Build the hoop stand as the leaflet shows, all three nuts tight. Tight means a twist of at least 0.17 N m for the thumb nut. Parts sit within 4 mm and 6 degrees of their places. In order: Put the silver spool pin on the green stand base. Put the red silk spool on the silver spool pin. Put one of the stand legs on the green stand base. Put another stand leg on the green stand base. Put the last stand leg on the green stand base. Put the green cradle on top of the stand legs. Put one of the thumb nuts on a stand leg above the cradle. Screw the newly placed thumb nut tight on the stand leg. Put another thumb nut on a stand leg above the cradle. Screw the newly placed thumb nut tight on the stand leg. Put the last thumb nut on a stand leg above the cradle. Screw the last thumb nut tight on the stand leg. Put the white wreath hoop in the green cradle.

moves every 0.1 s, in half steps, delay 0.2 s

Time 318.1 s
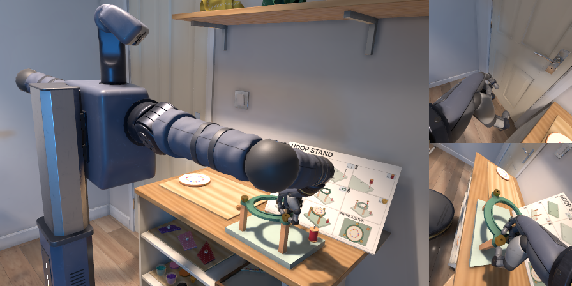C516 R559620469500600500466500594019t517523606i517570608m507544574r490540566l479539559e528550386 L412599631564571531543500410039t515490615i515416616m506457574r490460566l479461560e324534567

hold
Rt500501500i500499499
R497500499t500505500i500494500
Ri500495500
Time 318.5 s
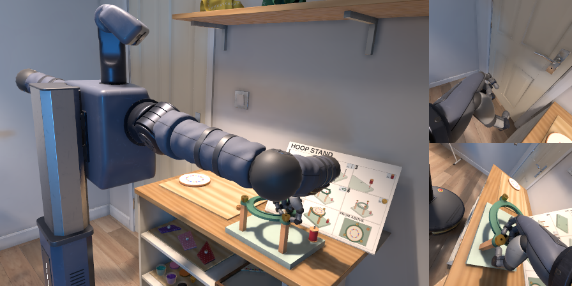C516 R559620469500600500451500587019t517523606i517570608m507544574r490540566l479539560e530554388 L412599631564571531544500410039t515490615i515416616m506457574r490460566l479461560e324534567

Rt501504500i501495500
Ri501495500
Rt500499500i500499500
Rt500500499i501497498m500500499r500500499l500500499
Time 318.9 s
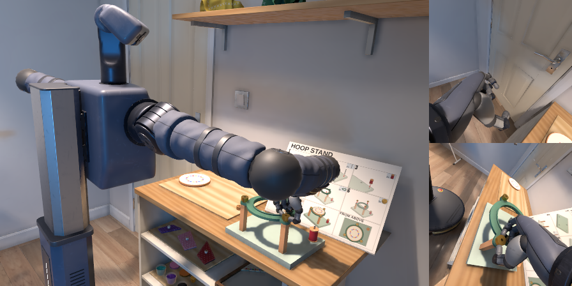C516 R559620469500600500451500587012t517528606i518565608m507544574r490540566l479539560e529553388 L412599631564571531544500410039t515490615i515416616m506457574r490460566l479461560e324534567

Rt500505497i501494496m500500497r500500497l501500497
Rt500508497i501491496
Rm500500497r500500497l501501497
Rt501508497i502490496m500500497r500500497l501501497
R500500500500502500500t501510496i502488495m500500497r500500497
R500500500500520500500t502517492i504482490m500500497r500500497l500500498
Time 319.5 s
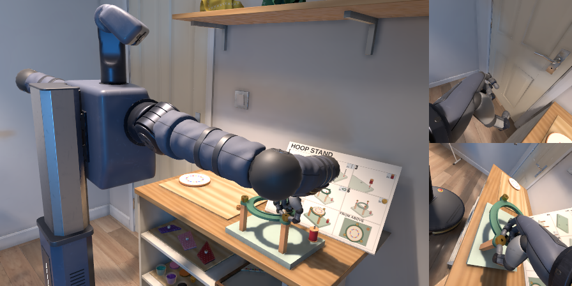C516 R559620469500600500451500587010t517529606i518564608m507544571r490540563l479539557e529553388 L412599631564571531543500410039t515490615i515416616m506457574r490460566l479461560e324534567

R499502498500542500500t502518491i504481489m500500497r500500497l500500498
R499502498500568500500t502520490i504480488m500500497l500500498
R501502497500584500500m500500497r500501498l500501498
R499502498500576500500m500500497
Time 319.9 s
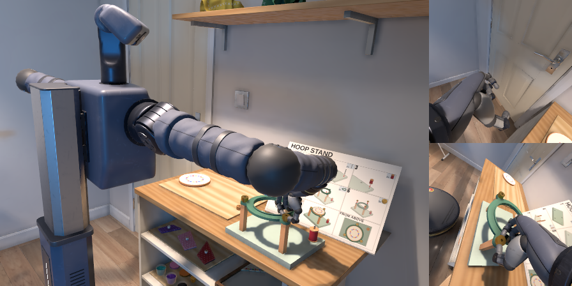C516 R559620469500600500472500596010t517529606i518564608m507544567r491540559l479540553e526546384 L412599631564571531543500410039t515490615i515416616m506457574r490460566l479461560e324534567

R499502498500560500500
R499502498500552500500m500501498r499501499l500501499
R499502498500550500500
R497502499500550500500
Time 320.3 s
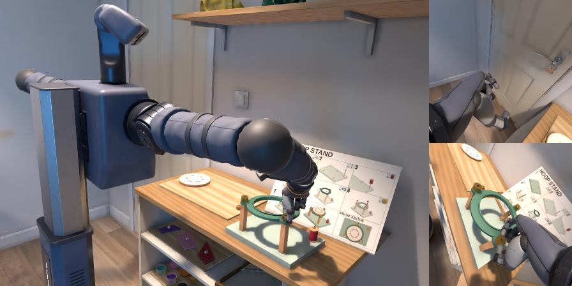C516 R559619469500600499520501598010t516529606i519564608m507544564r491541558l479541552e523538382 L412599631564571531544500410039t515490615i515416616m506457574r490460566l479461560e324534567

R497502499500550500500t505520490r500501499
R498502501501550502500
R498504501498552501500
R498504501498560501500
